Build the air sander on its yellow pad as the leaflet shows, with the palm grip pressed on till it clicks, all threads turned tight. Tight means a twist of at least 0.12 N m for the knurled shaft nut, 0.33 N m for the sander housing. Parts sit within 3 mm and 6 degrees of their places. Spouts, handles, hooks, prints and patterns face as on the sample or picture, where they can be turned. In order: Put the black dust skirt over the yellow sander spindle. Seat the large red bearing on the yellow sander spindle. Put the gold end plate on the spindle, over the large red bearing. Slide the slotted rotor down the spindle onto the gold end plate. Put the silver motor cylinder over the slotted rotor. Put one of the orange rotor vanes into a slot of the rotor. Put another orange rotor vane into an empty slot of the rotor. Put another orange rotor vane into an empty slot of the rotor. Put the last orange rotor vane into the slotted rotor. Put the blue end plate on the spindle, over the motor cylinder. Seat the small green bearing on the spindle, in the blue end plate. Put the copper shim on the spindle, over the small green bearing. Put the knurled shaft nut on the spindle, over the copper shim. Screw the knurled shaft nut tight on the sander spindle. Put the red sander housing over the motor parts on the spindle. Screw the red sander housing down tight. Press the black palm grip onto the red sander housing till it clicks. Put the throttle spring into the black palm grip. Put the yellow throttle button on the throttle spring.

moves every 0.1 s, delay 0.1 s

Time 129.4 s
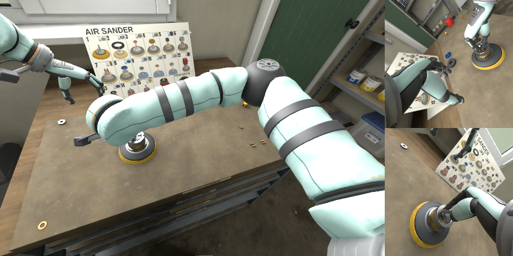C548 R461597326498600507479493598000t513535604i514546605m505538553e539543319 L429579344500600500414500449062t512498605i520424605m505423606e399546263 E479536

Rt501506498i501493497
Rt500502499i500498499
Rt500499500i500501500
Rt500499500i500501500
Rt500498500i500501500
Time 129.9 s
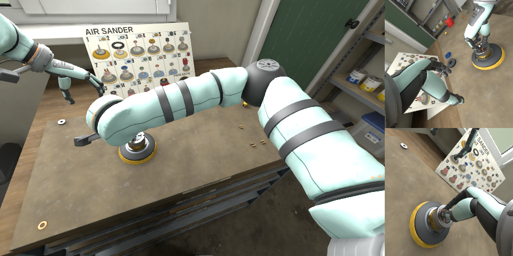C548 R461597326498600507479493598000t513534604i513547605m505538553e539543320 L429579344500600500414500449062t512498605i520424605m505423606e399546263 E479536

Rt500497500i500502500
Rt500495500i499504500
Rt500495500
Rt501495500i500501500
hold
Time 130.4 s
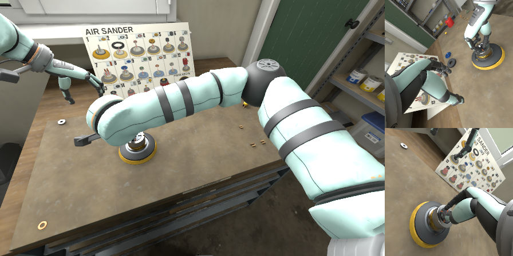C548 R461597326498600507479493598002t512530603i513551605m505538553e539543319 L429579344500600500414500449062t512498605i520424605m505423606e399546263 E479536

hold
hold
Rt501497501
hold
Rt500498502
R500499498
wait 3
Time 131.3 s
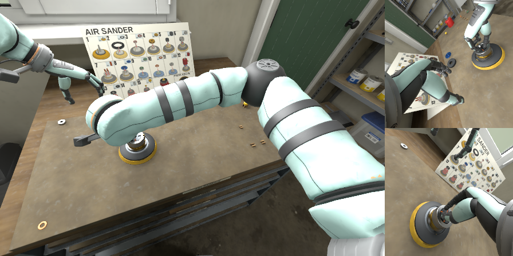C548 R461597326498600507479493598002t512530604i513551605m505538553e539543320 L429579344500600500414500449062t512498605i520424605m505423606e399546263 E479536

hold
R501492499
R503485499t502496500
R514480501t501498500m500500502
R528478503500499500500i500501500m500499504
R541481506t499500500m500499503
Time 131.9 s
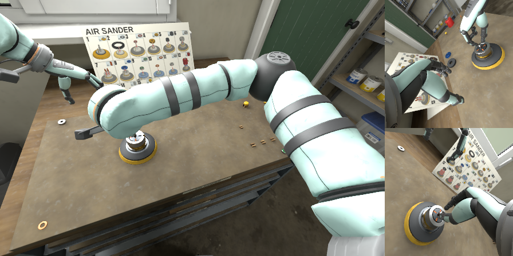C548 R465590327498600507479493597005t514527605i513551605m505537554e542539320 L429579344500600500414500449062t512498605i520424605m505423606e399546263 E479536

R550485507500499500500m500499506
R554490508500498500500
R555493508m500500504
R554494508500499499500
R554496507500498499500m500500502
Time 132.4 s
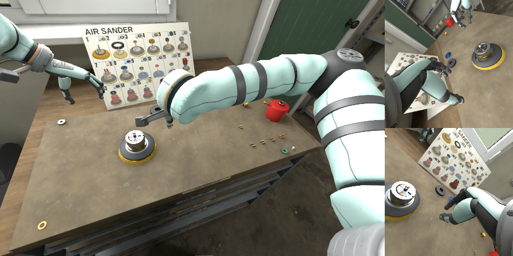C548 R493585331497600507476492597005t513527605i513552605m505536561e570535319 L429579344500600500414500449062t512498605i520424605m505423606e399546263 E479536

R554498507
R554499508500499499500
R554499508500498499500
R554500508
R553500508500499500500
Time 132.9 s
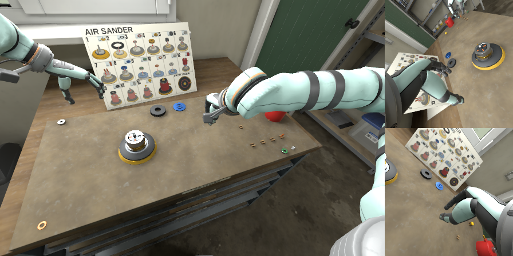C548 R522584336497600507472492596005t513527605i513552605m505536563e602534304 L429579344500600500414500449062t512498605i520424605m505423606e398546263 E479536

R552501507500498500500
R553502507500498499500
R553503508500498499500
R553504508
R553504507501498500500
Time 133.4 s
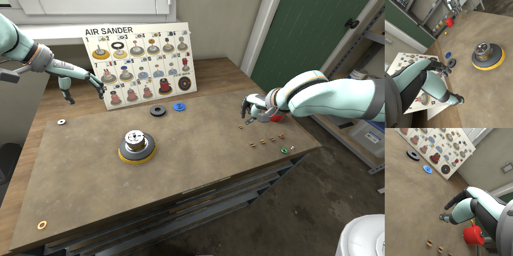C548 R552586341497600507469492595005t513527605i513552605m505536563e620526278 L428579344500600500414500449062t512498605i520424605m505423606e398546263 E479536

R552505507
R551507507500499499500e504495479
R551509507500498499500
R550510508
R548513507500499499500
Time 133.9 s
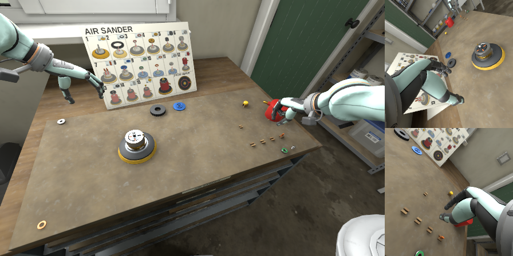C548 R581591346497600507466492594005t513527605i513552605m505536563e624520262 L429579344500600500414500449062t512498605i520424605m505423606e398546263 E479536

R541517505500499499500
R525516503
R511513501
R503506499
hold
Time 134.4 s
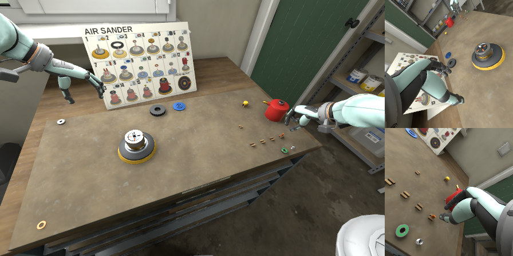C548 R596600348497600507465492594005t513527605i513552605m505536563e624522262 L428579344500600500414500449062t512498605i520424605m505423606e398546263 E479536

hold
hold
R500498499500499500500
hold
R499498499
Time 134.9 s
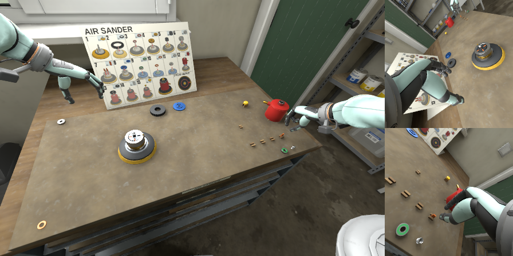C548 R597600348497600507465492593005t513527605i513552605m505536563e624522262 L428579344500600500414500449062t512498605i520424605m505423606e398546263 E479536

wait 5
R499498499
hold
hold
R499504498
R499510498
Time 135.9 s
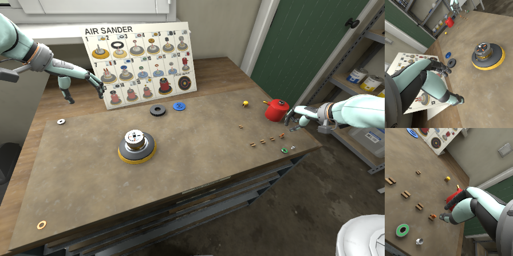C548 R596600348497600507465492593005t513527605i513552605m505536563e624522262 L428579344500600500414500449062t512498605i520424605m505423606e398546263 E479536

R499515499
R499517499
R500514499
R500509498
R500504498
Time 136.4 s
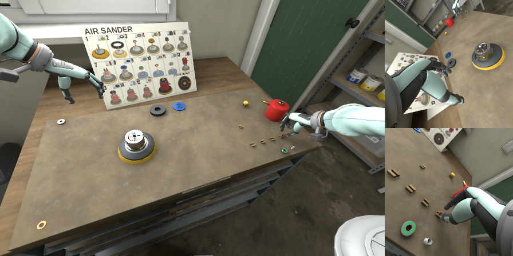C548 R596608348497600507465492593005t513527605i513552605m505536563e624524266 L428579344500600500414500449062t512498605i520424605m505423606e398546263 E479536

hold
hold
hold
Rt500506500i500496500
hold
Rt500506500i500496500
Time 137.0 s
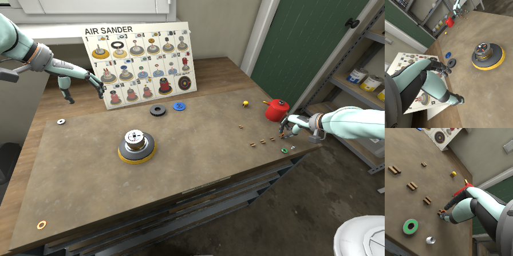C548 R596610348497600507465492593001t513529605i513550605m505536563e623524267 L428579344500600500414500449062t512498605i520424605m505423606e398546263 E479536

Rt500506500i500495500
Rt500505500
Rt500502499
Rt501505498i501495498m500501499
Rt501509496i502491496m500500498
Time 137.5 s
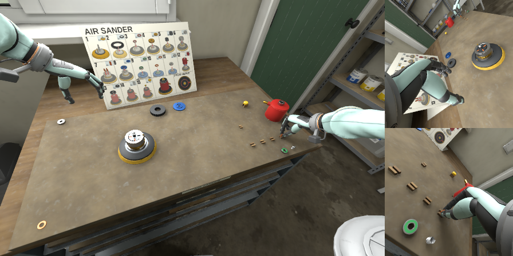C548 R596610348497600507465492593000t513534605i513547606m505536563e623524267 L428579344500600500414500449062t512498605i520424605m505423606e398546263 E479536

Rt501511496i502491496m500500497
hold
Rm500500497
Rm500500497
Ri501491497
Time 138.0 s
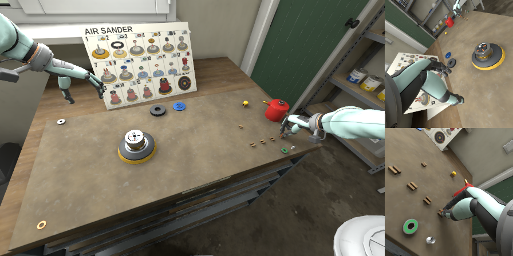C548 R596610348497600507465492593000t513535604i514546605m505536558e623524267 L428579344500600500414500449062t512498605i520424605m505423606e398546263 E479536

R499495499m500500497
R499490499
R497484499
R491478498500501500500m500500498
R480474496499501500500
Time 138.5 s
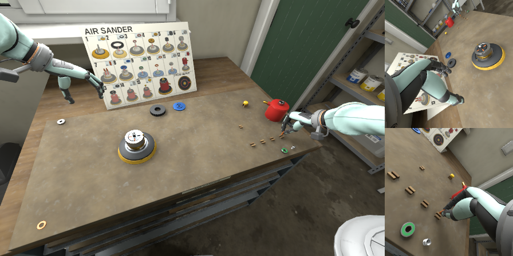C548 R595605348497600507465492593000t513535604i514546605m506536555e623523265 L428579344500600500414500449062t512498605i520424605m505423606e398546263 E479536

R466474494498501501500e500498498
R455476492498501501500m500501499e500502503
R451479492498501501500
R450483492498502502500
R449485492497502502500
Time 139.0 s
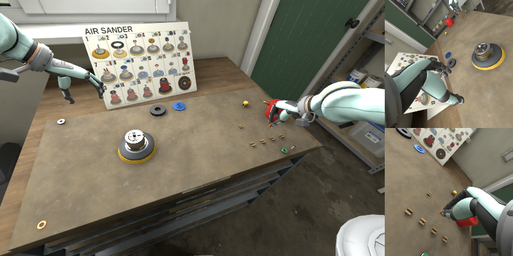C548 R574593345496600504467495594000t513535604i514546605m506537553e623522265 L429579344500600500414500449062t512498605i520424605m505423606e398546263 E479536

R449486492497502502500
R449487492497502502500
R448488491497502502500
R448489491497502502500
R449491492497502502500
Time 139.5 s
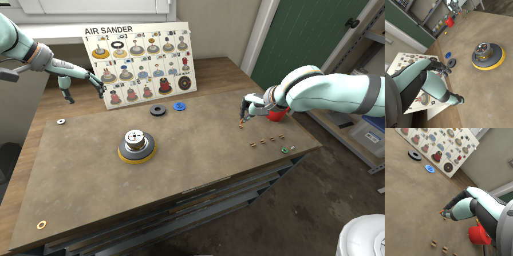C548 R545587341493600498471500596000t513535604i514546605m506537553e619527280 L429579344500600500414500449062t512498605i520424605m505423606e398546263 E479536

R449491492497502502500e473512543
R448491491496502502500e465508543
R448492491497502502500
R448494491497502502500
R448494492497502503500t502509497
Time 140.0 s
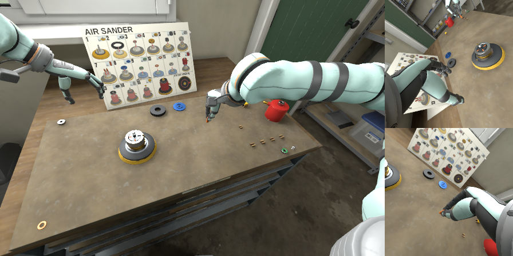C548 R516583336490599492475505597000t513535604i514546605m506537553e603534302 L429579344500600500414500449062t512498605i520424605m505423606e398546263 E479536

R448495492498502503500
R448497491498502502500
R449498491497501502500
R449499491498501502500
R450503491498502502500
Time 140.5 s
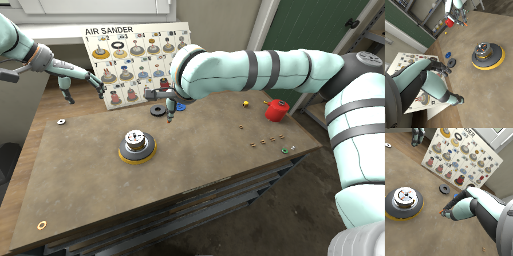C548 R487582332486598487478510597000t513535604i514546605m506537553e577535317 L429579344500600500414500449062t512498605i520424605m505423606e399546263 E479536

R453507492
R464512494499501501500
R479517496
R492518498500500502500
R499516499
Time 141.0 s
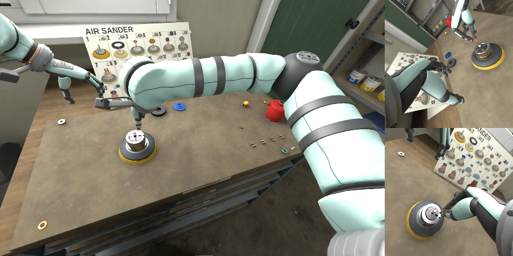C548 R468589329485598485480512597000t513535604i514546605m506537553e555538321 L429579344500600500414500449062t512498605i520424605m505423606e399546263 E479536

R501510499
hold
R501499499
hold
hold
hold
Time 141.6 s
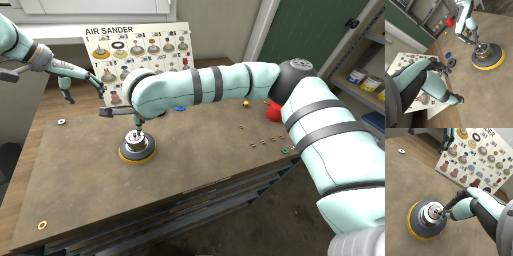C548 R468593329484598485479512597000t513535604i514546605m506537553e554542321 L429579344500600500414500449062t512498605i520424605m505423606e399546263 E479536

hold
R501499499
R502499499
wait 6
R500500499
R500502498501501501500
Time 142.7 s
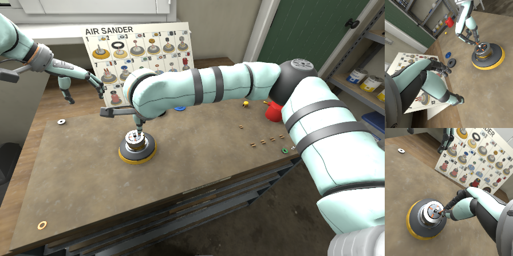C548 R468593329484598485479512597000t513535604i514546605m506537553e555542321 L429579344500600500414500449062t512498605i520424605m505423606e399546263 E479536

R501503498
R501502499
R501500500
R501499501
R501499501501500499500
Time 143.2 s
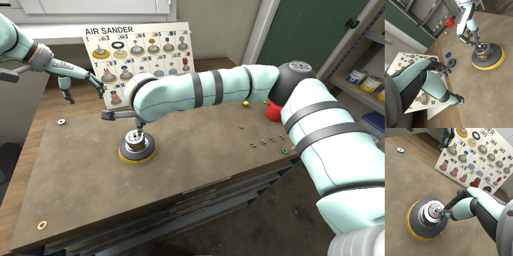C548 R468595329483598486480511597000t513535604i514546605m506537553e555543321 L429579344500600500414500449062t512498605i520424605m505423606e399546263 E479536

R501499500503500498500
R500499497508500496500
R498500495512500493500
R497500494513500492500
R498500494512500493500
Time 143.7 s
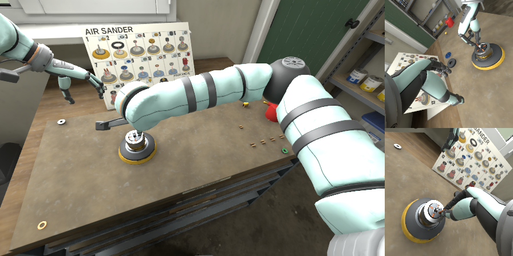C548 R468595329491600499481499598000t513535604i514546605m506537553e550542321 L429579344500600500414500449062t512498605i520424605m505423606e399546263 E479536

R499499496508500495500
hold
hold
hold
R501500499
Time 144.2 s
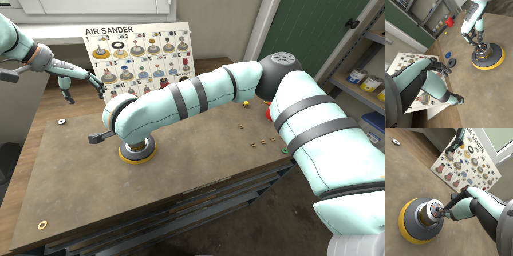C548 R467596328497600509480491598000t513535604i514546605m506537553e545539320 L429579344500600500414500449062t512498605i520424605m505423606e399546263 E479536

R501502499
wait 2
R501499499
hold
Rt502507498i501493497
Rt501502499i500498499
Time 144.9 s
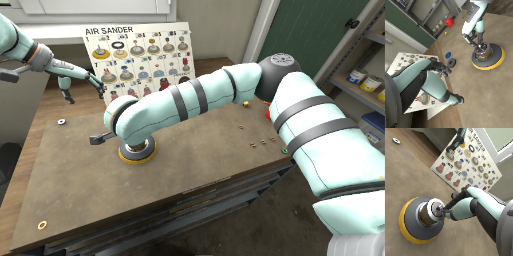C548 R468597328497600508480491598000t513535605i514546605m506537553e545540320 L429579344500600500414500449062t512498605i520424605m505423606e399546263 E479536

Rt500499500i500501500
Rt500499500i500501500
Rt500498500i500502500
Rt500498500i500502500
Rt500493500i499505500m500500501
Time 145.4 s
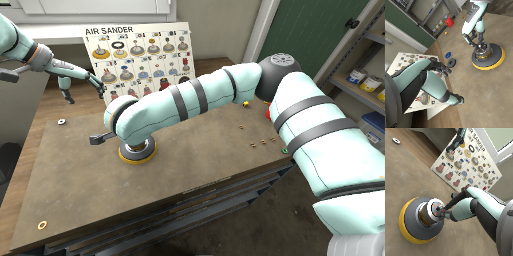C548 R468597328497600508480491598000t513533605i514548605m506537553e545540320 L429579344500600500414500449062t512498605i520424605m505423606e399546263 E479536

Rt499492500m500499504
Rt499492500i499503500
Rm500499506
Rt500496500
Rm500500504
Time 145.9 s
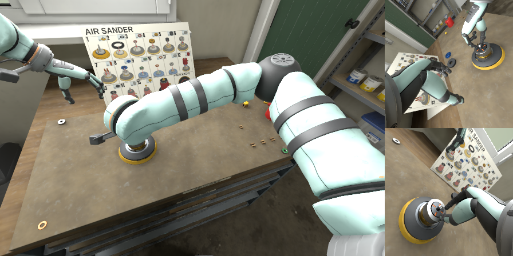C548 R468597328497600508480491598006t513526604i513553605m506536559e545540320 L429579344500600500414500449062t512498605i520424605m505423606e399546263 E479536

hold
hold
R501492499m500501501
R501486499t500499501
R500484499t500502501
R500484499t500503500
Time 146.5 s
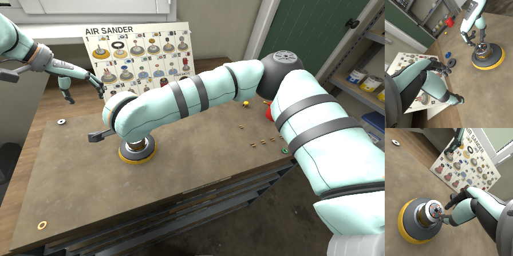C548 R468594328497600508480491598009t513523604i513553605m506537562e545538320 L429579344500600500414500449062t512498605i520424605m505423606e399546263 E479536

R501489499
hold
hold
hold
Rt500499500i500501500
Rt499491502i499510502
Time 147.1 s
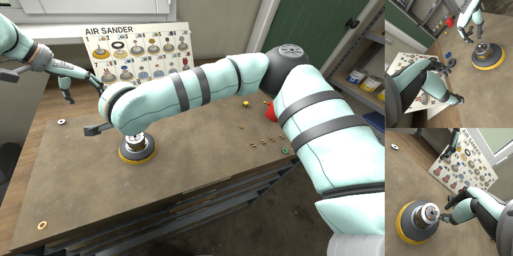C548 R468590328497600508480491598006t513526604i513553605m506537562e546536320 L429579344500600500414500449062t512498605i520424605m505423606e399546263 E479536

Rt499478502i499524501
Rt500469499i500531498
Rt501472497i501525497
Ri501514497
hold
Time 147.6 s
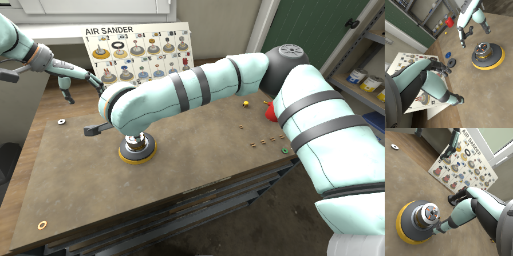C548 R468590328497600508480491598055t513494605i513586605m506537562e545536320 L429579344500600500414500449062t512498605i520424605m505423606e399546263 E479536

hold
hold
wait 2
R504498505500498500500t500505501i500490499
R508498513500495500500t500509500i500484491
R514499525499490500500t500512495i500484487
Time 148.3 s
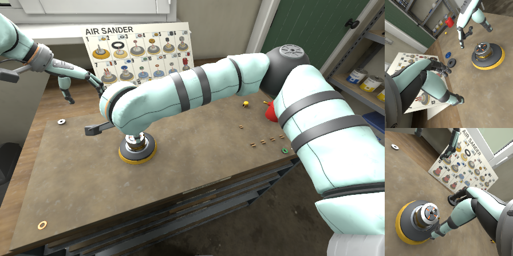C548 R468590329497600508479491597058t513491604i513585604m506537562e547536320 L429579344500600500414500449062t512498605i520424605m505423606e399546263 E479536

R518499534499486500500t500513489i500489489
R520499537499483500500t500511487i501492495
R519499536499481499500t500511491i500497499
R518499534499481499500t499502499i500499500
R517500532499481499500t500501500i501496499m500500499
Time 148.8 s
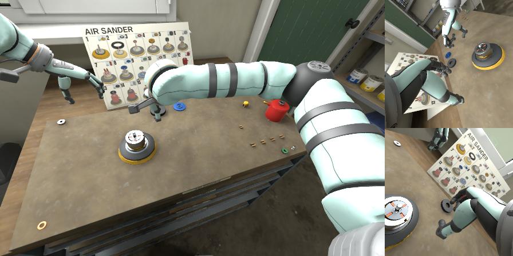C548 R477590347496600505453494588029t513510592i513565591m506537562e564543321 L429579344500600500414500449062t512498605i520424605m505423606e398546263 E479536

R517501532499481499500t500502499i500499500m499500500
R517502532499481499500t500505498i500498500m500500499
R517502532500481499500t501503499i500501501m500500501
R517503532501482499500t500501499i500498500
R517505533500482499500t500503499i500496499m500500499
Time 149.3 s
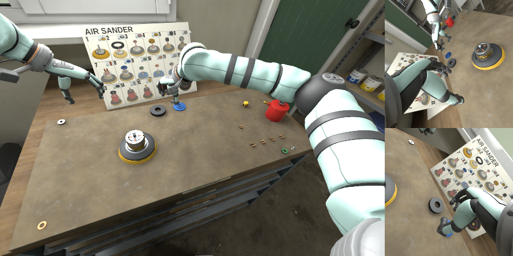C548 R486591365497600501425497566023t513514591i514563591m505537562e573548319 L429579344500600500414500449062t512498605i520424605m505423606e398546263 E479536

R518508534500481498500t500501500i500501500m500499500
R517513533501482498500i500502500
R516518530501484498500t500499500m500500501
R511518519501489499500
R504514506501494499500
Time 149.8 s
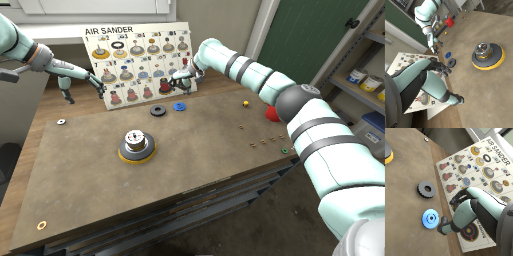C548 R495598384499600499407500538022t513516591i514563591m505536562e564556321 L429579344500600500414500449062t512498605i520424605m505423606e398546263 E479536

R501507500
R501501498
hold
hold
hold
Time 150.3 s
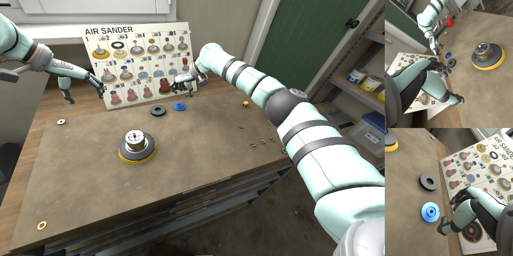C548 R497603386500600500406500533023t513515590i514563591m505537563e561558321 L429579344500600500414500449062t512498605i520424605m505423606e398546263 E479536

hold
R499497498
R499497497
hold
hold
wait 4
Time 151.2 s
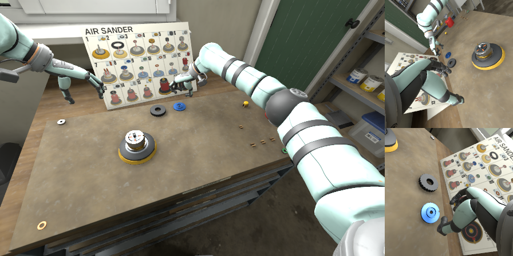C548 R496603386500600500406500533023t513515590i514563591m505537563e561558321 L429579344500600500414500449062t512498605i520424605m505423606e398546263 E479536

R499504494
R498511489
R498517490
R499521493
R499518496
